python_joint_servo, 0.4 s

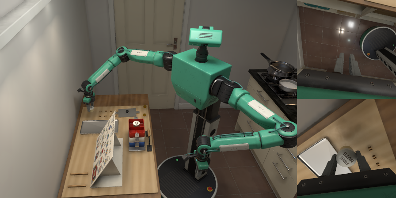R joints 77 68 -106 71 -86 62 -123, 561 -625 111, 0 -1 -100, -82 -58 1, 49. L joints 105 78 -121 123 83 -74 12, 438 396 242, 0 0 -100, -55 -83 0, 14. Torso joints 828. Base. Camera 1186 878 1308, -52 -64 -57, -78 62 2
right.servo_j([1.345, 1.190, -1.853, 1.237, -1.496, 1.080, -2.142])
right.gripper.move(0.049)
left.servo_j([1.827, 1.355, -2.114, 2.152, 1.450, -1.294, 0.213])
left.gripper.move(0.014)
torso.move(0.828)
base.move(0.000, 0.000, 0.000)

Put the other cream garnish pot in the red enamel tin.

right.servo_j([1.511, 1.346, -1.890, 1.691, -1.633, 1.204, -1.641])
right.gripper.move(0.047)
left.servo_j([1.828, 1.354, -2.113, 2.151, 1.452, -1.296, 0.213])
torso.move(0.827)
